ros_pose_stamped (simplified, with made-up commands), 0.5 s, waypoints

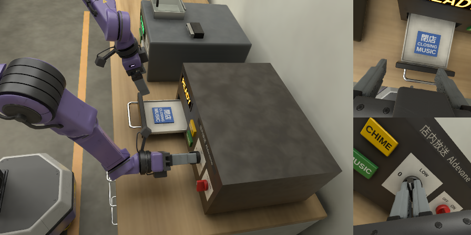R 690 -318 100, 100 -4 0, -2 -59 81, 10. L 584 -46 168, 38 -1 -93, -4 -100 0, 91. Camera 463 -685 735, 26 62 -74, 96 -23 14
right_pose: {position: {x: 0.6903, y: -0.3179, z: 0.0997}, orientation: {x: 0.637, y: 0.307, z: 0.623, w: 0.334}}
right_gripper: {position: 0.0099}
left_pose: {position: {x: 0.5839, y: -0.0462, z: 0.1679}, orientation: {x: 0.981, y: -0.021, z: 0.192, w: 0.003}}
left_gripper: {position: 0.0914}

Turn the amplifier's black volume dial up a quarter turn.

right_pose: {position: {x: 0.6905, y: -0.3178, z: 0.1004}, orientation: {x: 0.708, y: 0.009, z: 0.705, w: 0.038}}
right_gripper: {position: 0.0000}
left_pose: {position: {x: 0.5840, y: -0.0462, z: 0.1678}, orientation: {x: 0.981, y: -0.021, z: 0.192, w: 0.002}}
